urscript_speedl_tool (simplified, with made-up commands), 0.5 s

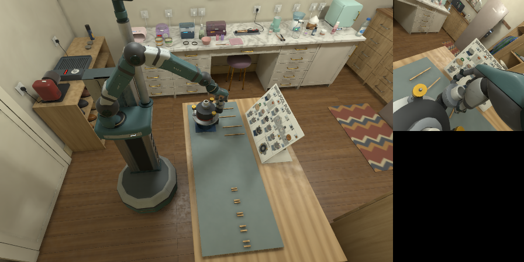R 144 830 886, 0 100 0, 98 0 20, 20, tips -5 23 125, 35 71 125, 6 45 69. Base. Camera 1921, 0 78 63, 100 0 0

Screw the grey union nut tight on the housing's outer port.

speedl(in_tool([0.000, 0.001, 0.001, 0.00, 0.00, 0.00]), a=5)
rq_move(221)
set_thumb([0.021, -0.010, -0.003])
set_index([-0.017, 0.009, 0.000])
set_middle([0.000, 0.000, 0.000])
set_base([0.000, 0.000, 0.000])
